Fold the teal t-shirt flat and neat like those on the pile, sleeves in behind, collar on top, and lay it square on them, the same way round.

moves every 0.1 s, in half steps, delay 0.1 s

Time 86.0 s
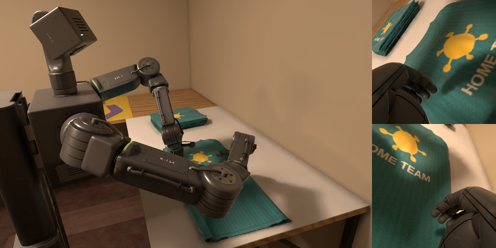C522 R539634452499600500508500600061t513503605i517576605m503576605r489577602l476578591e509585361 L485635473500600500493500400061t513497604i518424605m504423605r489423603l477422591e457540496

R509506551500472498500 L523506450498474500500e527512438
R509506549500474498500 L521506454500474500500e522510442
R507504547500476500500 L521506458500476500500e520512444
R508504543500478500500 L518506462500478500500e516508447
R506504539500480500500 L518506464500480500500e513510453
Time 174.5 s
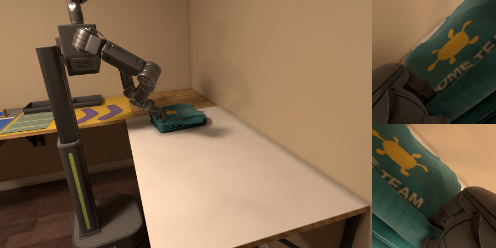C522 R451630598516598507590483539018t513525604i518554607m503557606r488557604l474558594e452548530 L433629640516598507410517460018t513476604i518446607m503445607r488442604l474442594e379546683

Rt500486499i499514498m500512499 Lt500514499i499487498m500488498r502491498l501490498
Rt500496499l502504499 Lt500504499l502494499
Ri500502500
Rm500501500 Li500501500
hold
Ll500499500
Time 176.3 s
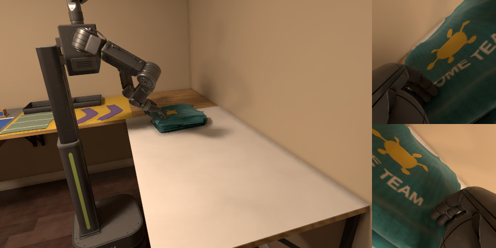C522 R450629598516598507590483539053t513506604i518572605m504572605r490573602l477574592e452548530 L432629639516598507410517460053t512494604i517428605m503428605r490428602l477425592e379546684

R496500498 L494498499
R496500498
hold
L498500498
hold
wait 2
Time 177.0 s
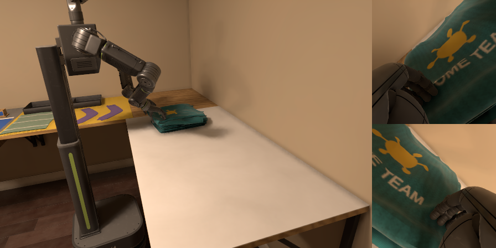C522 R449629597516598507590483539053t513506604i518572605m504572605r490573602l477574592e452548530 L431629639516598507410517460053t512494604i517428605m503428605r490428602l477425592e378546684

R498486498e508488503 L498486500
R498472498 L498472500
R498456500 L498456500
R498448500 L498448498e505472515
R496442502502498500500e523454506 L498442496
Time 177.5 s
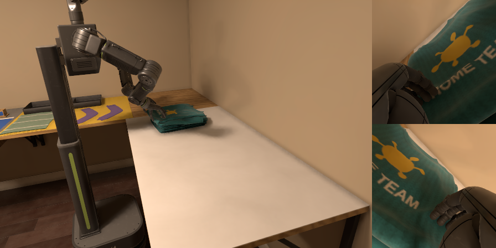C522 R449625597516598507590483539053t513506604i518572605m504572605r490573602l477574592e453546530 L431625639516598507410517460053t512494604i517428605m503428605r490428602l477425592e378545685

R496438502502498502500e540402559 L500438498500500502500
R502432498497500506500e543378567 L500434500497500506500
R506428497495500510500e536386544 L502430504497500512500
R513424495491502513500e526406505 L503426508495500514500
R513422495492500515500e520418480 L507422509494502515500
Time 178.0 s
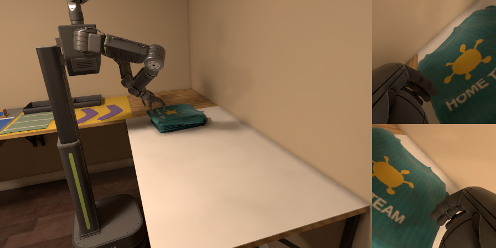C522 R450612598513599506591486540053t513506604i518572605m504572605r490573602l477574592e460530536 L431612640513599505409514460053t512494604i517428605m503428605r490428602l477425592e378537689

R517420494492500517500e515422473 L511418509494502515500
R523418494492500517500e511422469 L513418513494502517500
R529418495492500517500e508422467 L516418520492500517500
R533418495492500517500 L519418526492500517500
R537420494494500517500 L521420530492500517500
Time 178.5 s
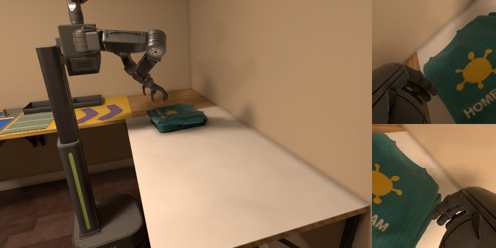C522 R454596596501600501592499540053t513506604i518572605m504572605r490573602l477574592e463514531 L434596643501600501408501460053t512494604i517428605m503428605r490428602l477425592e377525694

R539422492494500517500e496426463 L523422533492500517500
R541424490494500515500 L523424535494500517500
R543428490492500515500 L524428535494500515500
R545432491493500513500 L524432537494500515500
R543438490495500514500 L524438537495500514500
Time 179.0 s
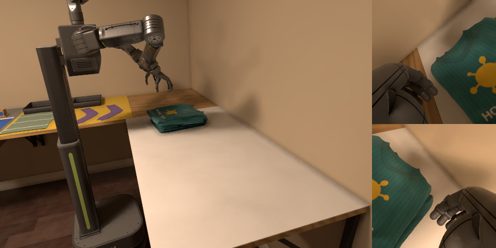C522 R461582595491599496591510540053t513506604i518572605m504572605r490573602l477574592e462499523 L438582649490599496409490461053t512494604i517428605m503428605r490428602l477425592e374513697

R541444490495500514500e492476479 L523444535495500512500e496462502
R539448492497500512500e492468481 L523448533495500512500
R537454492497500510500e491468487 L521454528497500510500
R531462491497500508500 L517462526497500508500
R521474494497500506500 L510474517497500506500
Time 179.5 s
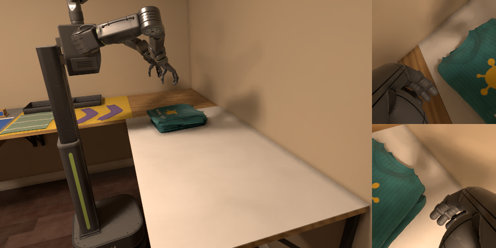C522 R469571594482598493590520539053t513506604i518572605m504572605r490573602l477574592e460491518 L442571656482598492410480461053t512494604i517428605m503428605r490428602l477425592e372506698

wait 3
L498498498
hold
hold
R503496494502496498500t500504500i500497500m500497500r500497500l500498500 L511496491500502498500t500496500i500504500m500503500r500503500l500502500
R509492491502492496500t500505500i500498500m500499500r500495500l500496500 L526492485t500495500i500503500m500501500r500504500l500505500
